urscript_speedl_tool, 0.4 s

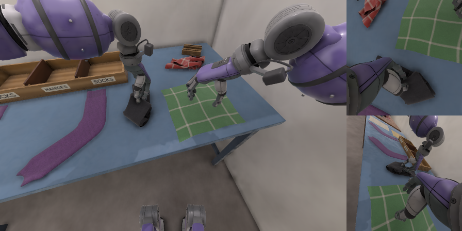R 97 272 261, 0 100 0, -90 0 43, 62, tips 15 9 124, 21 86 125, 4 86 125, -13 86 121. L -132 325 309, -25 76 -60, -29 -65 -70, 5, tips 16 -43 121, 21 -63 124, 4 -63 124, -12 -63 122. Base. Head 0 54. Camera 374, 0 81 59, 100 0 0

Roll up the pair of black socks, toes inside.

speedl(in_tool([0.000, 0.000, 0.000, 0.00, 0.00, 0.00]), a=5) # right
rq_move(91) # right
set_thumb([0.000, 0.000, 0.000]) # right
set_index([0.000, 0.000, 0.000]) # right
set_middle([0.000, 0.000, 0.000]) # right
set_ring([0.000, 0.000, 0.000]) # right
speedl(in_tool([0.002, 0.027, -0.086, 0.41, -0.01, 0.02]), a=5) # left
rq_move(164) # left
set_thumb([0.000, 0.043, 0.006]) # left
set_index([0.000, -0.023, 0.001]) # left
set_middle([0.000, -0.020, 0.001]) # left
set_ring([0.000, -0.022, 0.000]) # left
set_base([0.000, 0.000, 0.000])
set_head([0.00, 0.00])
